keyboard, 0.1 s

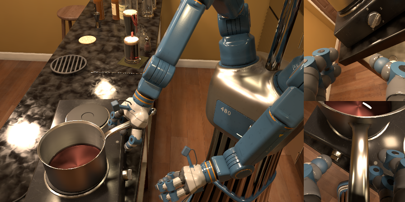R -83 606 598, -47 85 -24, -46 0 89, 57, tips 0 -46 116, 15 43 118, -15 23 116. L 40 706 486, -94 31 -14, 7 57 82, 44, tips 0 34 116, 15 -32 117, -15 -33 117. Camera 773, 0 63 78, 100 0 0

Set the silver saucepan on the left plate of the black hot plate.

R> r10 w1 z12 middle 0 3 0
